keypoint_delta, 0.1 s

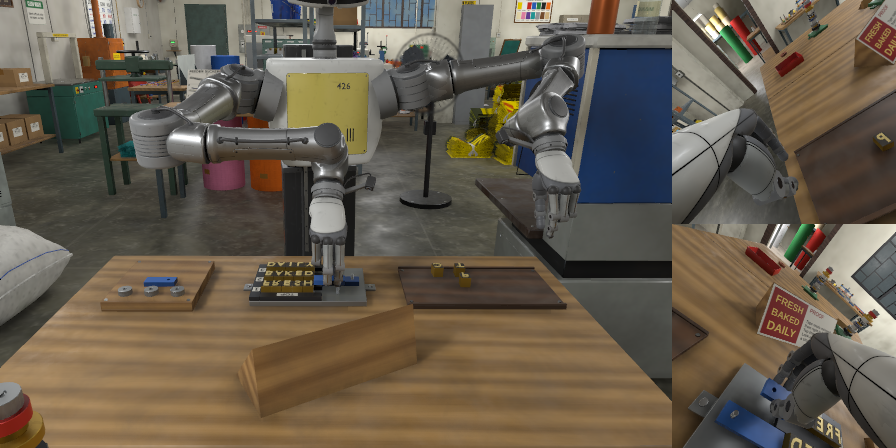R -5 427 887, -4 100 -2, -2 -2 -100, 19, tips 15 31 134, 26 66 135, 7 67 135, -11 47 60. L 418 346 948, 0 100 0, -6 0 100, 14, tips 15 -29 134, 16 -73 136, 7 -47 80, -11 -43 71. Base. Camera 478, 0 34 94, 100 0 0

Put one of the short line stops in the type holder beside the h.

R500500497500500490500501520t500517495i499492497m500492497r500499500 L500500500500500500500500500t500500500i500500500m500500500r500500500 B500500500
